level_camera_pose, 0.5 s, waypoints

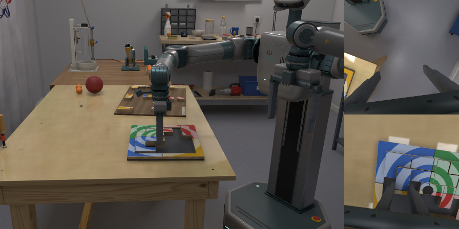R -37 561 1322, 0 100 0, -6 0 100, 38. L 364 361 1005, 0 100 0, 58 0 -81, 128. Base. Camera 620, 1 33 94, 100 -2 0
R491640580500600500494500600038 L591590501500600500558500419128 B500500500

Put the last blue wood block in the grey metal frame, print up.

R491643580500600501495499600026
